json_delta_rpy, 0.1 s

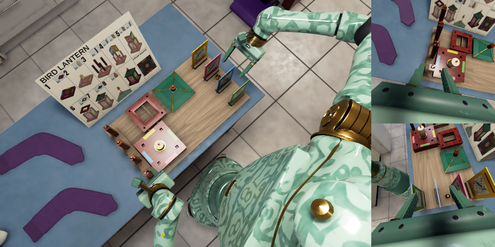R 353 -397 1057, 15 60 -79, 97 -25 0, 80. L 397 115 1059, 57 -14 -81, -24 -97 0, 42. Base. Camera 278 56 1938, 12 -19 -98, -84 -54 0

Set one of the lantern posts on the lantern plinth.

{"left": {"position": {"x": 2.2, "y": 0.2, "z": -4.0}}}
